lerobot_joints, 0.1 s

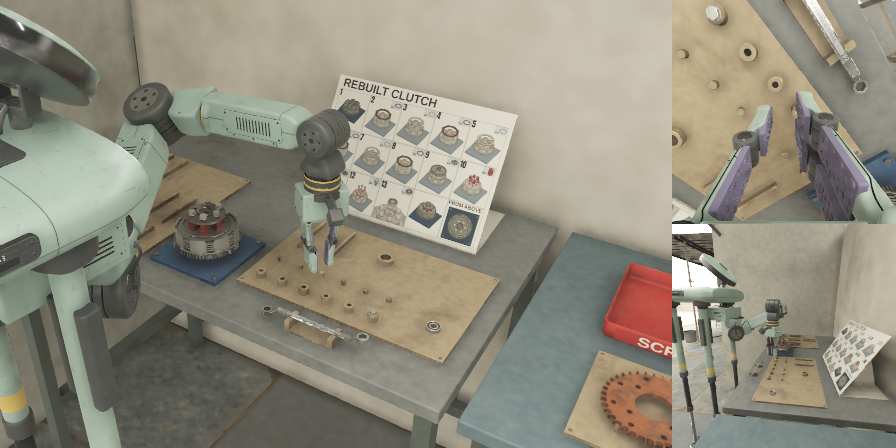R joints -36 113 71 117 61 96 37, 564 -185 99, -1 0 -100, -84 54 1, 21. Torso joints 584. Base. Camera -301 -855 856, 68 50 -53, 61 -79 3
{"j1.pos": -36.5, "j2.pos": 112.6, "j3.pos": 70.8, "j4.pos": 117.2, "j5.pos": 60.8, "j6.pos": 95.7, "j7.pos": 36.9, "grip.pos": 17, "t1.pos": 584.4, "forward.pos": 0.0, "left.pos": 0.0, "turn_left.pos": 0.0}

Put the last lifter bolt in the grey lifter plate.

{"j1.pos": -26.2, "j2.pos": 111.2, "j3.pos": 74.3, "j4.pos": 111.9, "j5.pos": 64.5, "j6.pos": 95.5, "j7.pos": 32.1, "grip.pos": 17, "t1.pos": 584.3, "forward.pos": -0.1, "left.pos": 0.0, "turn_left.pos": 0.0}
